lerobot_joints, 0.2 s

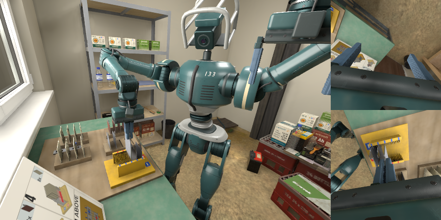R joints 110 35 -111 109 -77 76 3, 420 -124 1035, 0 -1 -100, 92 -39 0, 2. L joints -12 134 37 96 136 -101 30, 372 309 1306, 0 0 -100, 0 100 0, 110. Torso joints 452. Base. Camera 755 288 1350, -76 -54 -36, -59 80 5
{"right_j1.pos": 110.3, "right_j2.pos": 34.6, "right_j3.pos": -111.4, "right_j4.pos": 109.3, "right_j5.pos": -77.2, "right_j6.pos": 76.2, "right_j7.pos": 3.0, "right_grip.pos": 2, "left_j1.pos": -11.8, "left_j2.pos": 134.4, "left_j3.pos": 36.8, "left_j4.pos": 95.8, "left_j5.pos": 136.0, "left_j6.pos": -100.6, "left_j7.pos": 29.9, "left_grip.pos": 100, "t1.pos": 452.4, "forward.pos": 0.0, "left.pos": 0.0, "turn_left.pos": 0.0}

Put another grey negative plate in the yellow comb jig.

{"right_j1.pos": 110.2, "right_j2.pos": 34.7, "right_j3.pos": -111.5, "right_j4.pos": 109.4, "right_j5.pos": -77.3, "right_j6.pos": 76.2, "right_j7.pos": 2.9, "right_grip.pos": 0, "left_j1.pos": -11.7, "left_j2.pos": 134.3, "left_j3.pos": 36.8, "left_j4.pos": 95.9, "left_j5.pos": 136.0, "left_j6.pos": -100.6, "left_j7.pos": 29.9, "left_grip.pos": 100, "t1.pos": 452.4, "forward.pos": -0.2, "left.pos": 0.0, "turn_left.pos": 0.0}
